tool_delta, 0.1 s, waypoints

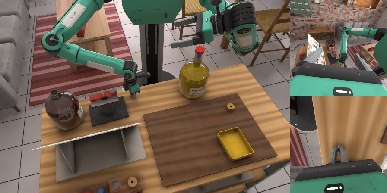R -105 957 712, -1 100 -1, 44 0 -90, 14. L 90 458 601, -92 36 16, 18 3 98, 110. Base. Camera 975, -3 81 59, 100 4 0

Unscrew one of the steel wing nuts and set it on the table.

R499500502500500500510 L500499501 B500500500
